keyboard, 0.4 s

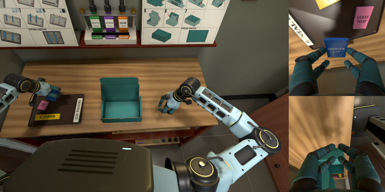R 143 731 324, -34 94 -2, -3 -3 -100, 6, tips 18 -11 131, 19 11 131, -19 11 131, -19 -11 131. L -453 751 417, 9 93 36, -97 0 25, 48, tips 19 31 131, 19 -33 132, -19 -27 131, -19 27 131. Base. Camera 1637, 5 88 47, 100 -6 0

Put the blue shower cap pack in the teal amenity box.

L> d54 r8 s35 q4 x4
